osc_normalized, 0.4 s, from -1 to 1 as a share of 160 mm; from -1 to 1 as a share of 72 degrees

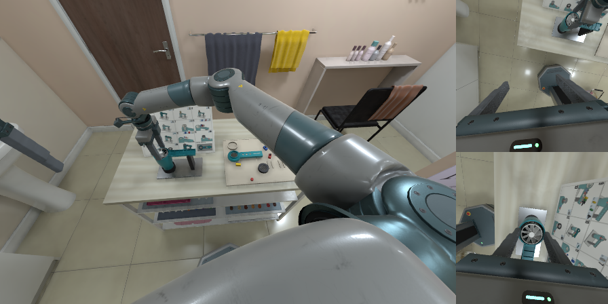R 669 86 1001, 0 -1 -100, 94 -34 0, 67. L 463 330 1275, 0 0 -100, 0 -100 0, 128. Base. Head -24 52. Camera 125 -28 1576, 56 -25 -79, -40 -91 0

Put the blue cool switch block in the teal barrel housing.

[-0.005, -0.024, 0.106, 0.002, 0.000, 0.004, -0.04, 0.000, 0.000, 0.000, 0.000, 0.000, 0.000, -1.00, 0.000, 0.000, 0.000, 0.000, 0.000]
